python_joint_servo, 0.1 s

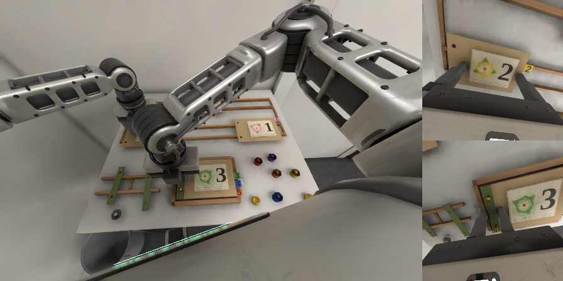R joints 92 10 -104 120 -96 77 -56, 268 17 827, 0 0 -100, -24 -97 0, 26. L joints 83 26 -95 86 84 -82 47, 479 97 812, 0 0 -100, -24 -97 0, 110. Torso joints 343. Base. Head -17 55. Camera 109 -21 1205, 55 -17 -82, -29 -96 0
right.servo_j([1.599, 0.170, -1.813, 2.089, -1.667, 1.350, -0.975])
right.gripper.move(0.026)
left.servo_j([1.455, 0.457, -1.656, 1.509, 1.474, -1.430, 0.821])
left.gripper.move(0.110)
torso.move(0.343)
base.move(0.000, 0.000, 0.000)
head.move(-0.297, 0.960)

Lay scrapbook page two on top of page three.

right.servo_j([1.600, 0.171, -1.811, 2.090, -1.665, 1.351, -0.977])
right.gripper.move(0.032)
left.servo_j([1.443, 0.454, -1.659, 1.503, 1.465, -1.420, 0.819])
